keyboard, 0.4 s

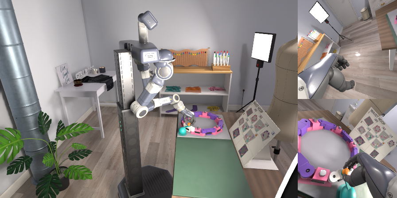R 273 768 1347, 2 100 0, 99 -2 -17, 12, tips 14 33 123, 24 60 126, 6 60 125, -10 43 56, -22 42 51. L 50 637 1884, 0 100 0, -91 0 -42, 49, tips 15 -15 124, 21 -79 125, 4 -79 125, -12 -79 122, -28 -81 109. Base. Camera 849, -2 38 93, 100 4 0

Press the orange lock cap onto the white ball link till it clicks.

R> d1 r3 x12 thumb 0 -2 1 index 1 0 0 middle 0 2 1
